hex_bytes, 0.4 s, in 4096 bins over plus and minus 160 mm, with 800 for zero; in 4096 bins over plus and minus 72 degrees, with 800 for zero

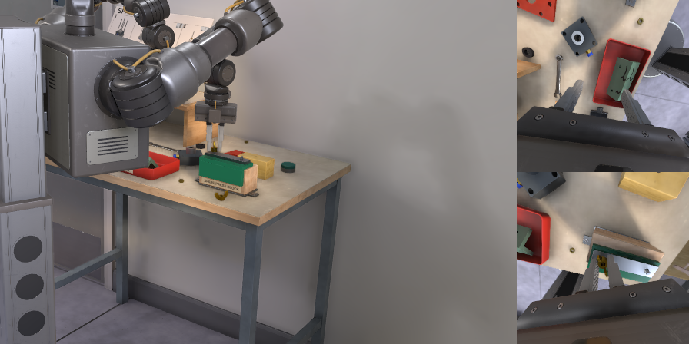R -86 537 1818, 0 100 0, 100 0 -2, 16. L -265 474 1959, 0 100 0, -51 0 -86, 70. Base. Camera 649, 2 32 95, 100 -7 0

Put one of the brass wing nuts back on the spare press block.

8047F97F68037FCCDDFCB8008008008008008005D8800800800
